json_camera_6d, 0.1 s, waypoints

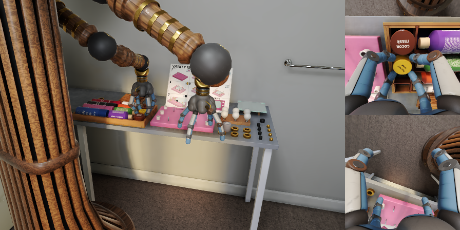R 127 73 1226, -2 92 40, -84 -23 49, 195, tips 0 -110 179, 109 0 179, 0 109 179, -109 0 179. L -170 -26 1542, -2 90 43, -84 22 -49, 59, tips 0 39 179, 39 0 179, 0 -39 179, -39 0 179. Base. Camera 653, 2 -92 -40
{"right": {"position": [0.127, 0.073, 1.226], "rotation": [-0.547, 0.327, -0.771, -0.837, -0.233, 0.495], "gripper": 0.195, "thumb": [0.000, -0.110, 0.179], "index": [0.109, 0.000, 0.179], "middle": [0.000, 0.109, 0.179], "ring": [-0.109, 0.000, 0.179]}, "left": {"position": [-0.170, -0.026, 1.542], "rotation": [0.535, 0.375, -0.757, -0.845, 0.217, -0.489], "gripper": 0.059, "thumb": [0.000, 0.039, 0.179], "index": [0.039, 0.000, 0.179], "middle": [0.000, -0.039, 0.179], "ring": [-0.039, 0.000, 0.179]}, "base": [0.000, 0.000, 0.000]}

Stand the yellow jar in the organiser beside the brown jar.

{"right": {"position": [0.127, 0.073, 1.227], "rotation": [-0.546, 0.328, -0.771, -0.837, -0.232, 0.495], "gripper": 0.195, "thumb": [0.000, -0.110, 0.179], "index": [0.109, 0.000, 0.179], "middle": [0.000, 0.109, 0.179], "ring": [-0.109, 0.000, 0.179]}, "left": {"position": [-0.181, -0.052, 1.540], "rotation": [0.535, 0.375, -0.757, -0.845, 0.217, -0.489], "gripper": 0.046, "thumb": [0.000, 0.031, 0.179], "index": [0.031, 0.000, 0.179], "middle": [0.000, -0.030, 0.179], "ring": [-0.031, 0.000, 0.179]}, "base": [0.000, 0.000, 0.000]}
